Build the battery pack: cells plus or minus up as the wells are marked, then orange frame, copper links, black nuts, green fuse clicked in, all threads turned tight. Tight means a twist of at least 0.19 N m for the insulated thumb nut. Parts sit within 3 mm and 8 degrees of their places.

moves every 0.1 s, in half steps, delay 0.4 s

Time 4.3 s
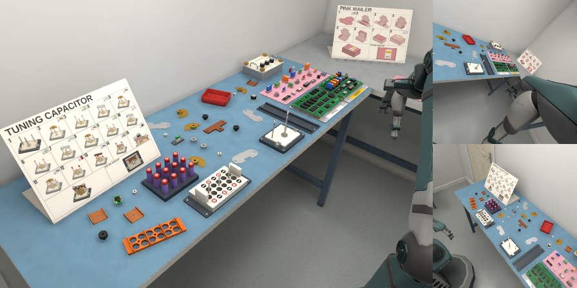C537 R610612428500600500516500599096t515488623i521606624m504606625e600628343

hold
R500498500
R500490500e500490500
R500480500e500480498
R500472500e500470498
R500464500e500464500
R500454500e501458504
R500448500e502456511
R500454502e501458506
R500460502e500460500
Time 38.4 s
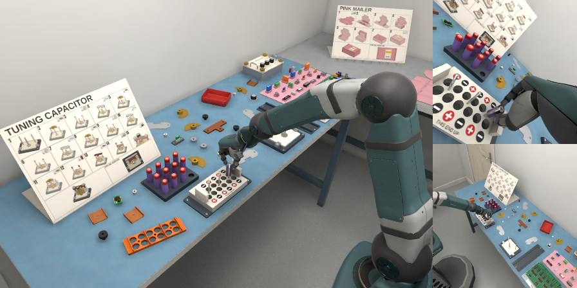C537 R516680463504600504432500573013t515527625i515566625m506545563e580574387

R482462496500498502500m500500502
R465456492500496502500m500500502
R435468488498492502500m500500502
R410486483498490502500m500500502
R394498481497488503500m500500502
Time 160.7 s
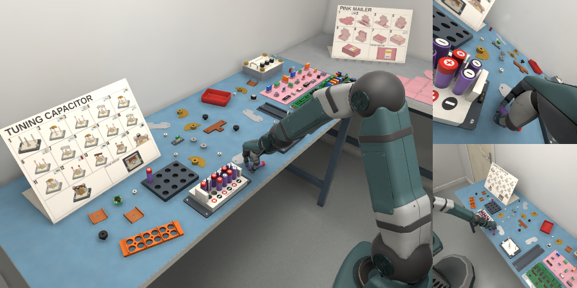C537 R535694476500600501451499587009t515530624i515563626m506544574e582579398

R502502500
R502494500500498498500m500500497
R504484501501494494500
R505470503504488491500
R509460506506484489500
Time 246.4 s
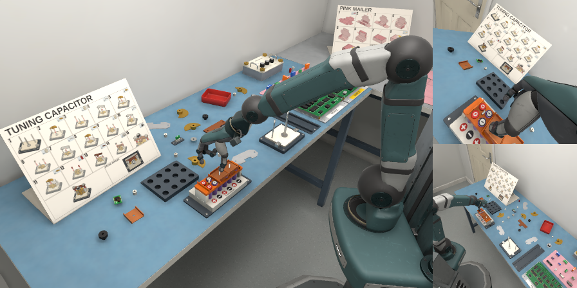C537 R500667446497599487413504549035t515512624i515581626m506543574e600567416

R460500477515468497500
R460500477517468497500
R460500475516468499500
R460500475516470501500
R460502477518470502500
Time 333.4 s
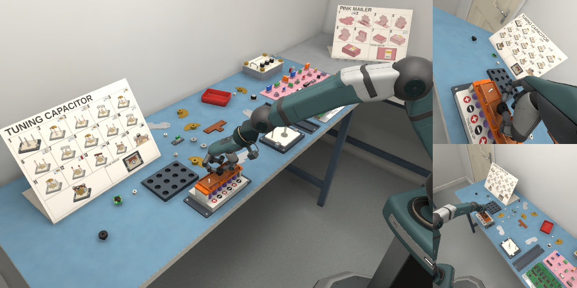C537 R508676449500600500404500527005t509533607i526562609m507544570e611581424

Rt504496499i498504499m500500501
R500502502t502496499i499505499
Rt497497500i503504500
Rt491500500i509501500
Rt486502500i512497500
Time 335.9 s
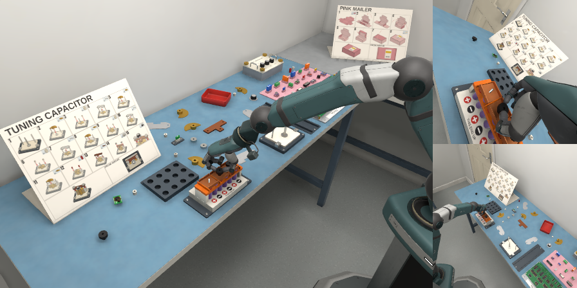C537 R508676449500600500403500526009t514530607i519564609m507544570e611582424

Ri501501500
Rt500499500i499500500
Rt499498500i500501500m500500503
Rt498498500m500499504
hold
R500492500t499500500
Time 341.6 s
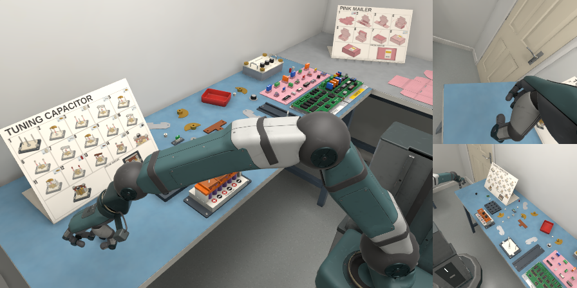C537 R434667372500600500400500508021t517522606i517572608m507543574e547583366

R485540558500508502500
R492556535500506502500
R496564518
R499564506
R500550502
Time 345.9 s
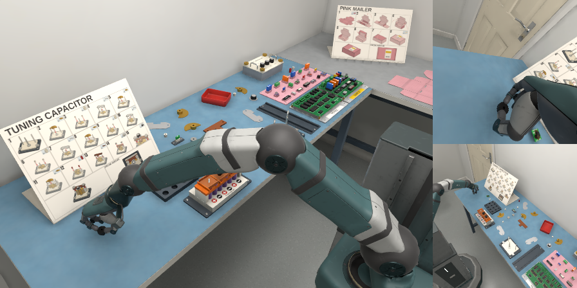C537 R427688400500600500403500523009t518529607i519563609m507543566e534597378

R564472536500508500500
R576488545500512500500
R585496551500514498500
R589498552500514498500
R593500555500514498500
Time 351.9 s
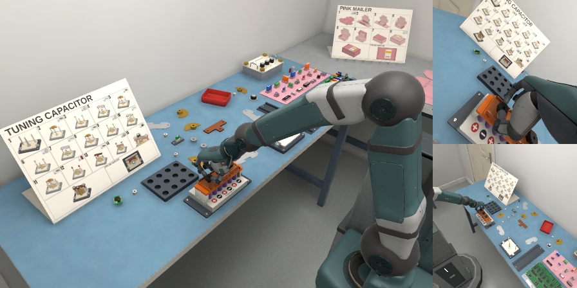C537 R500676440499600501423498564009t518529607i519563609m507544563e578570380

R500500500
Rt501511495i501487492m500501500
hold
hold
hold
Rt500507497i501491495
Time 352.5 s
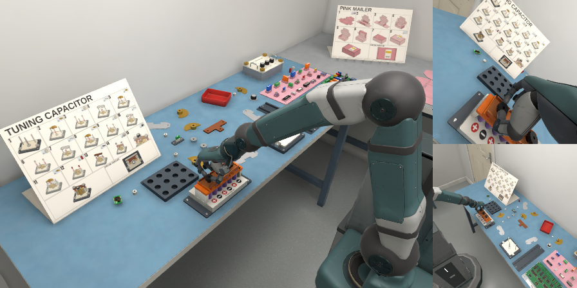C537 R500676441499600501423498564009t518529607i519563609m507544563e579570379

Rt500502499i500498499
Rt500498500i500501500
Rt500496501i500504500
Rt499496500i500504500
hold
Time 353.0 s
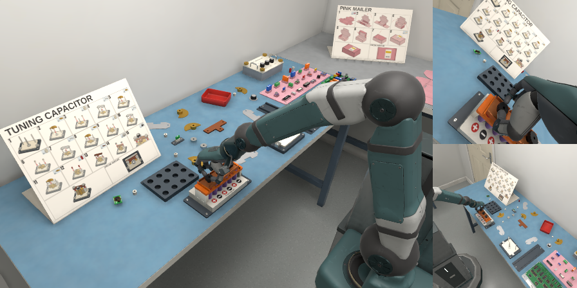C537 R500676440499600501423498564010t518529607i518563609m507545563e579570379

Rt500500499i500502499m500499505
Rm500498507
Rm500498507
R500504500498500498500i499500500m499500506
R498506498497500497500t499501500m499500505
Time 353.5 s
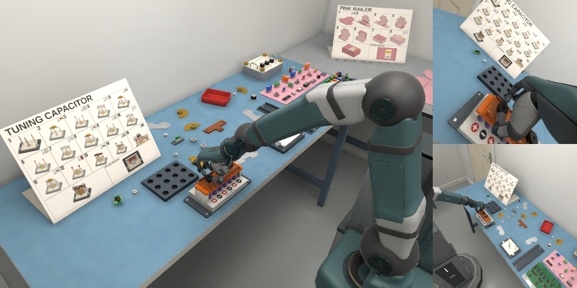C537 R500676440499600501423498564016t517525607i518567609m507545563e579570379

R490504488498498498500
R486500479500494500500i500499500m500500502
R496500479
R514500491500500500500
R531500519500508500500
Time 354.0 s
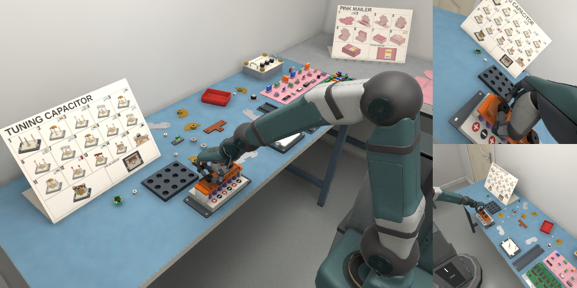C537 R500677440500600500423500564014t518526607i517568608m506543572e578570380

R532500540500512500500
R511500543498510500500
R480498526500502500500i500496498
R461500490500492500500i500499499
R465500462500488500500
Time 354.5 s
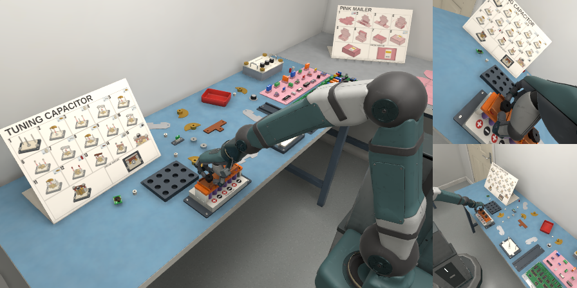C537 R502677440500600500424500565015t517527607i517570609m506543574e579570379

R488502461t506503499
R517504479t505503498
R540500513500508500500t502501499
R537498537500512500500
R510500541t499500500
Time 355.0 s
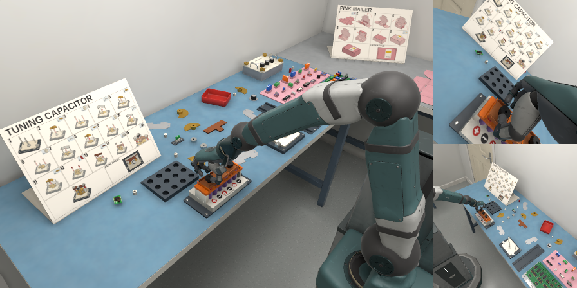C537 R497677439500600500422500562015t515525607i517567607m506543574e577571381

R480500524i500496499
R463500490500494500500i500499500
R465500464502488500500
R488500461t505502499
R515502479500500500500t504503498
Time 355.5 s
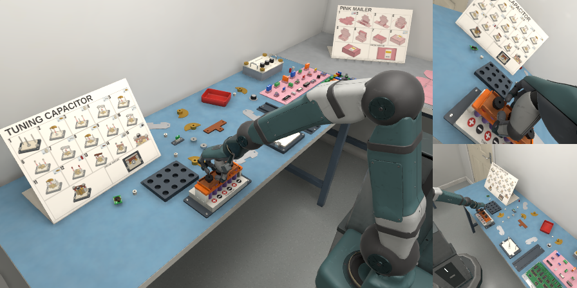C537 R502677444500600500425500566013t518527606i517567607m506543574e579570380

R538500512500508500500
R537498537500512500500t500501500
R510502541t499500501
R480500524
R463500490500492500500
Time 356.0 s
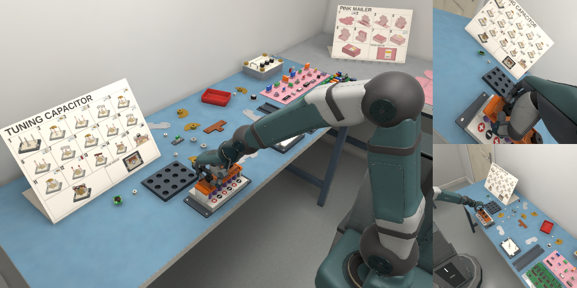C537 R500677438500600500422500563014t518527606i517569608m506543574e578570379

R465500464500488500500
R488500459t505503499
R517502477t505504498
R540500513500508500500t502502499
R537498539500512500500t500500499
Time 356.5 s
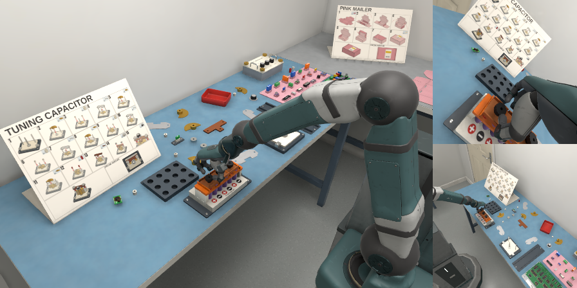C537 R499677443500600500424501565016t513524608i517567608m506543574e577571381

R510502541t499500500
R480500524i500497499
R461500490500492500500
R465500464502488500500
R488502461
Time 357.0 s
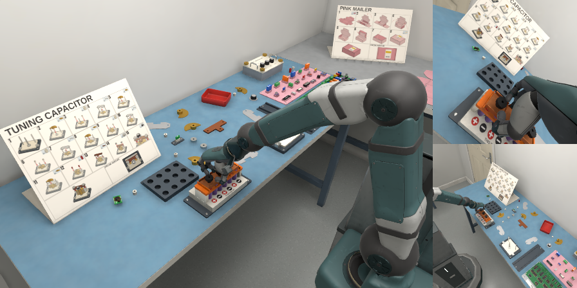C537 R503677442500600500425500566013t518527606i517568608m506543574e579570379

R517502479500500500500t504503498
R541498511500508500500t502501499
R537498537500512500500t501500500
R510502541t500500501
R480502524
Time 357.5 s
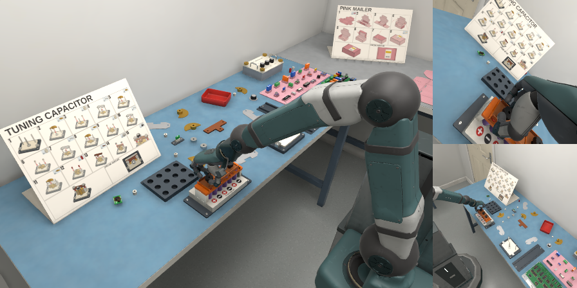C537 R498677438500600500422500562014t517527606i517567608m506543574e577571380

R461500490500494500500t499500500
R465500464500488500500
R488500461
R517502479t503503498
R541498511500508500500
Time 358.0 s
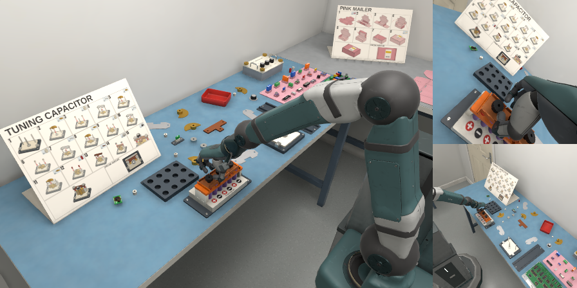C537 R500677444500600500425500566016t515525607i517567608m506543574e577571381

R537498537500512500500
R510502541
R480502524
R461500490500494500500t500499501
R465498464502488500500
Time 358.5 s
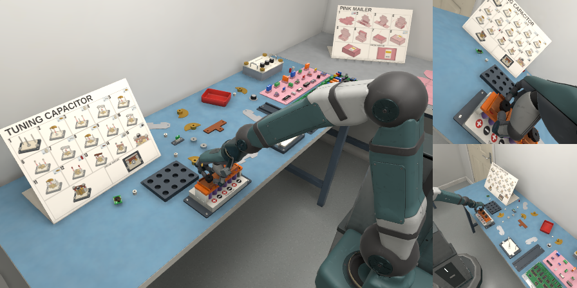C537 R502677440500600500424500565015t518527606i517571609m506543574e579570379

R488500461t504503499
R517504479500500500500t503503498
R540500513500508500500t501501499
R537498537500512500500
R510502541
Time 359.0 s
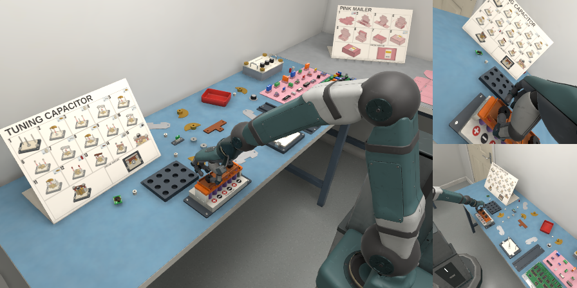C537 R497677439500600500422500562015t516525607i517567608m506543574e577571381

R487500532
R484500517
hold
Rt500501500
hold
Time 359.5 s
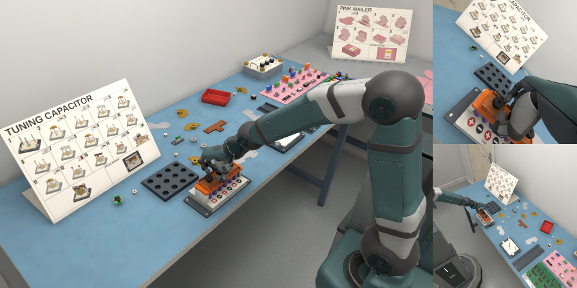C537 R502677444500600500425500566013t518527606i517567608m506543574e579570380

R495500495
R477500475500492500500
R468500456500488500500t502501500
R487500456t507502499
R515502477t506503498
R540500513500508500500t502501499
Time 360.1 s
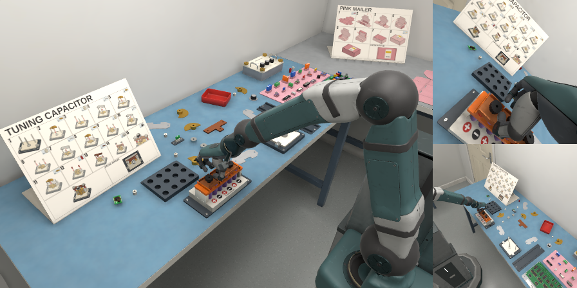C537 R501677445500600500425500566014t516526607i517567608m506543574e577571382

R537500539500512500500t499500500
R510502541
R480500524
R463500490500494500500
R467500464500488500500
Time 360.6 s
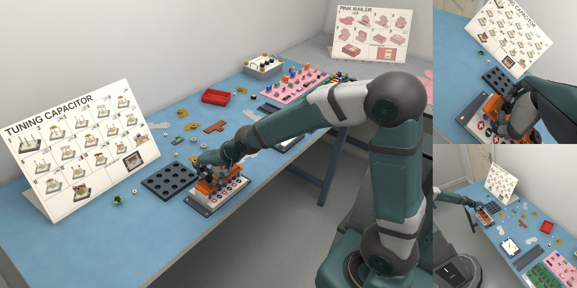C537 R501677438500600501423499564015t518527606i517571609m506543574e579570379

R488502461t506501499
R515502479t505502498
R538500512500508500500t502501499
R537498537500512500500
R510502541t499500501
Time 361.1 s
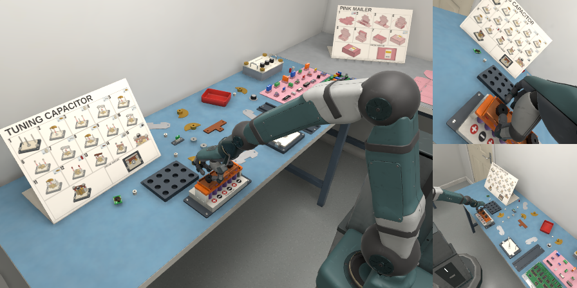C537 R498677440500600500422500563015t513525608i517567608m506543574e577571381

R480500524
R461500490500494500500
R465500462500488500500
R490500459t505503499
R519502478500500500500t504504498
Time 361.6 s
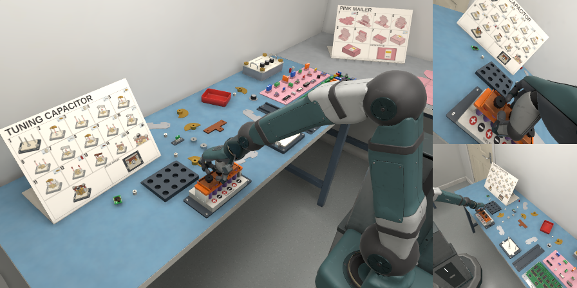C537 R503677443500600500425500566013t518527606i517567608m506543574e579570380

R538500512500508502500t501502499
R535500536500512500500
R512502541t499500500
R482500525
R461500490500492500500
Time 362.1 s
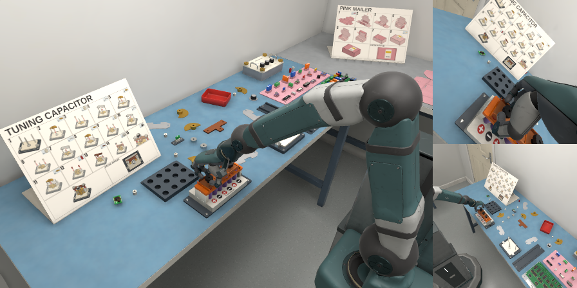C537 R499677437500600500422500562014t518526607i517567608m506543574e578570379

R465500464502488500500
R488500461502492502500t505503499
R517504477500500500500t505503499
R541500511500508500500t502501500
R537498537500512500500
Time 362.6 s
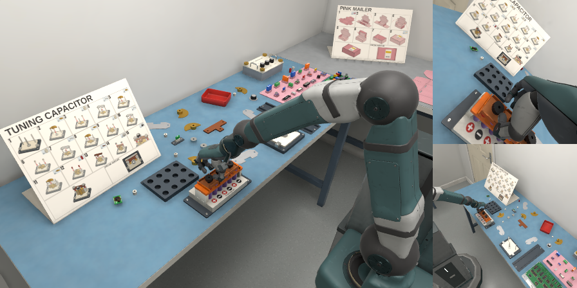C537 R500677444500600499425501566015t515525606i517567608m506543574e577571381

R510502541t499500500
R480502526
R461500492500494500500
R465498462500488500500
R488500459t505503499
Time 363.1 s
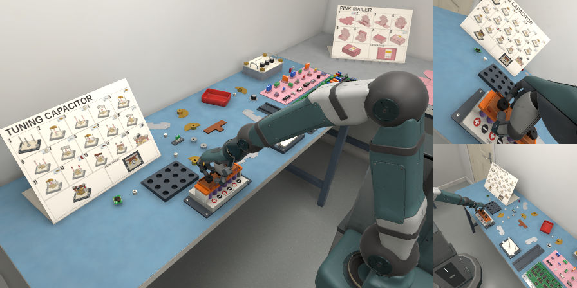C537 R503677441500600500424500566014t518527606i517569608m506543574e580570379

R517504477t504504499
R540500513500508500500t501501500
R537498537500512500500
R510502541500508500500
R480500524
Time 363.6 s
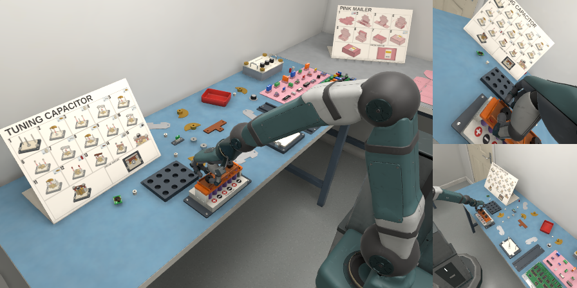C537 R497677438500600500422500562014t516526607i517567608m506543574e577570380

R463500490500492500500
R467500464500488500500
R488500461
R515502477t504503498
R539500510500508500500t501501499
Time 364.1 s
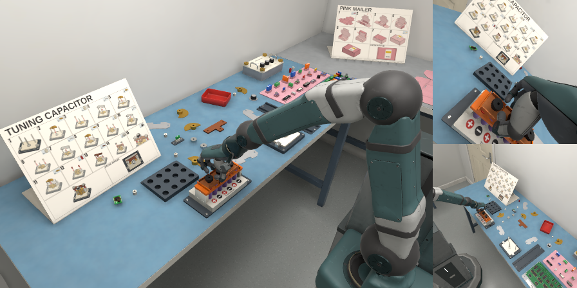C537 R501677444500600500425500566014t517527607i517567608m506543574e578571381

R537500537500512500500
R511502543
R482500527
R461500490500492500500
R465500462500488500500
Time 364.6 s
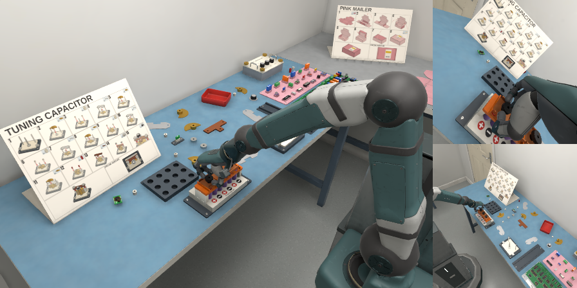C537 R501677438500600500423500564015t518527606i517571609m506543574e579570379

R488502461
R515504479t504502499
R538498512500508500500t501501500
R537498537500512500500
R512502541500508500500t499500500
